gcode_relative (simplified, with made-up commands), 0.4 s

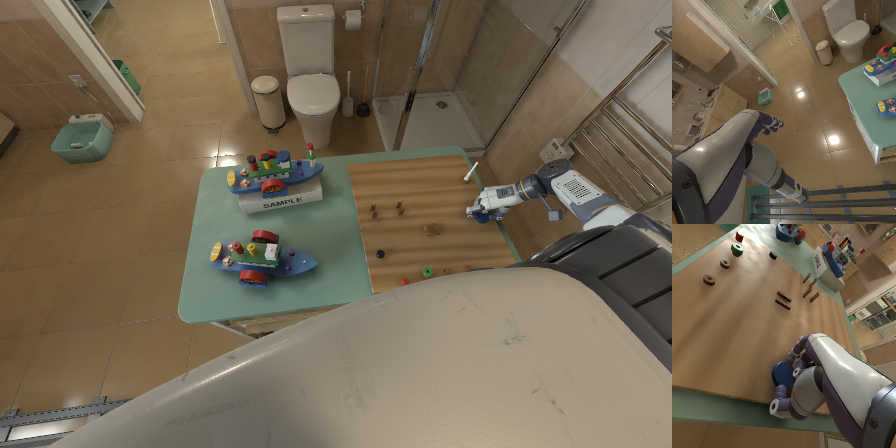R 323 -618 4, 0 0 -100, 50 87 0, 21, tips 16 22 106, 17 71 107, 6 44 69, -10 40 61, -21 39 55. L 338 506 532, 0 0 -100, -100 0 0, 96, tips 15 12 123, 21 -106 124, 4 -106 125, -13 -107 122, -28 -104 102. Base. Head -23 60. Camera 111 -26 706, 46 -19 -87, -39 -92 0

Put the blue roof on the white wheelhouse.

T1 G91 G1 X0.6 Y3.8 Z36.3 A0.0 B0.0 C3.0 S5.9
T1 M100 (middle) 0.0 0.1 -4.3
T1 M100 (ring) 0.2 0.7 -4.1
T1 M100 (little) -1.0 1.1 -2.6
